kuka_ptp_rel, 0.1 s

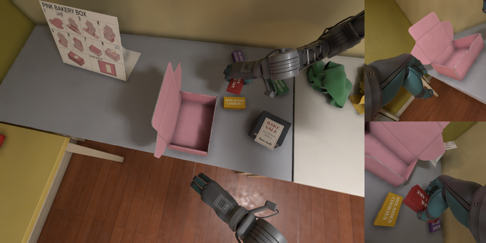R joints 6 14 -38 118 -23 -99 39, 439 -136 915, -4 -26 -97, 98 -19 1, 52, tips 15 13 124, 21 79 125, 4 80 125, -13 80 122. L joints 2 69 -29 113 50 -17 9, 507 289 932, 32 -17 -93, -80 47 -37, 49, tips 15 -15 124, 21 -79 125, 4 -79 125, -13 -79 122. Torso joints 674. Base. Camera 541 273 1545, 14 -29 -95, -98 -18 -9

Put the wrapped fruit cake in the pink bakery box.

R: PTP_REL {A1 0.90, A2 0.30, A3 -0.60, A4 -0.53, A5 1.98, A6 2.27, A7 -2.35}
R: GRIP(36.9)
L: GRIP(48.7)
